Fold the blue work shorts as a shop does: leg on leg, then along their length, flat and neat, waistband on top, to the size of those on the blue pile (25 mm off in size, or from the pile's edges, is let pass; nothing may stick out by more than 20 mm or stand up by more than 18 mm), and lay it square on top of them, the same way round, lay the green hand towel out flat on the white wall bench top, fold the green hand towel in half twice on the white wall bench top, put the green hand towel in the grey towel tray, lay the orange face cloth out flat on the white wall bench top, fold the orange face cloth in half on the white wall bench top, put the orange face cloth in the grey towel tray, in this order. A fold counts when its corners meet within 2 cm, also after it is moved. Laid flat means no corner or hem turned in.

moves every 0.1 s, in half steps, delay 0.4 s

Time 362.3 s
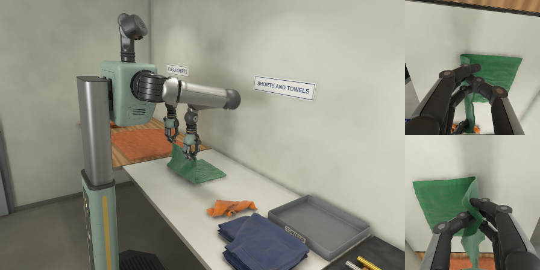C518 R492644597504600503416505445001t500497641i523503643m500516647r477501643e533551542 L459636647504600503583495555000t500496640i523506642m500486650r477504643e411541695

R486498491 L486498491 B507499500
R488498491 L489498490 B506499500
R490498492 L490498492 B505500500
L492498493 B504500500
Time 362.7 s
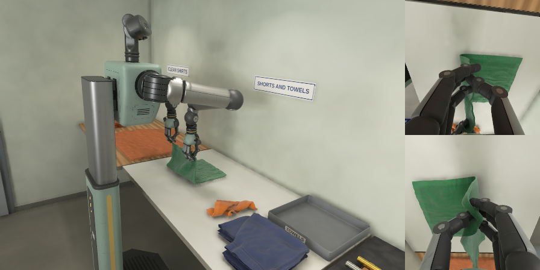C518 R492645597504600503416505445001t500497641i523503643m500516647r477501643e536551546 L459636647504600503583495555000t500496640i523506642m500486650r477504643e414541698

R495500496 L493498495 B503500500
R495498496 L495498496
R497498497
hold
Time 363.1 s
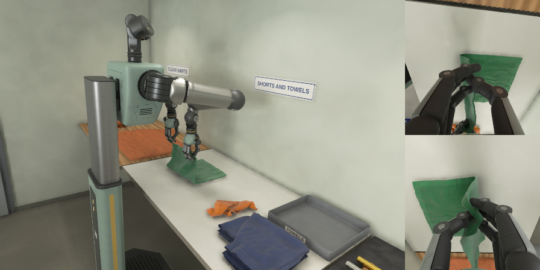C518 R491644596504600503416505445001t500497641i523503643m500516647r477501643e539552548 L459636646504600503583495555000t500496640i523506642m500486650r477504643e416542699

hold
hold
hold
hold
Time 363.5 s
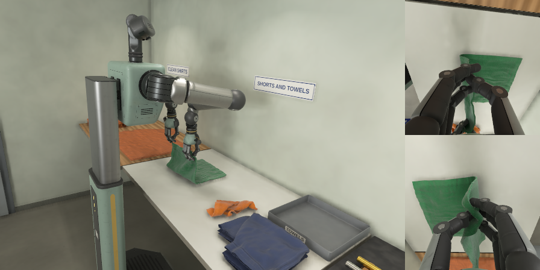C518 R491645597504600503416505445001t500497641i523503643m500516647r477501643e539552549 L459636647504600503583495555000t500496640i523506642m500486650r477504643e416542700

hold
hold
hold
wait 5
R501500498e501486503 L501500498e506488500
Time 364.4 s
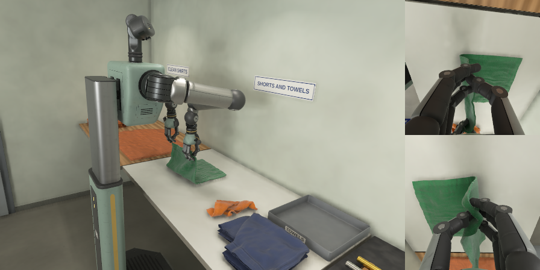C518 R491645597504600503416505445001t500497641i523503643m500516647r477501643e539552548 L459636647504600503583495555000t500496640i523506642m500486650r477504643e416542700

R504502499500502500500e500478506 L504502501e509486499
R506502502499502502500e501482503 L507502505e507486498
R508502503499502502500e502486501 L509504505499498502500e504488499
R509504503499504502500e503488499 L512504507e511490500
R511506504499506502500e503488499 L514508507499498502500e510490497
R514506507499506504500e503486499 L517508511e509490499
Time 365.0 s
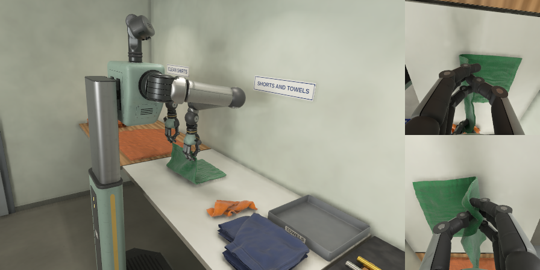C518 R492645597504600502416504446001t500497641i523503643m500516647r477501643e539550549 L460636647504600503583495555000t500496640i523506642m500486650r477504643e417540699

R516510508499506504500e501496496 L521510512497498501500e508496495
R518512509499506504500e502502494 L523512513497496501500
R520512509499506504500e503506492 L524514515499496502500
R522512510499508504500 L526516516499498502500
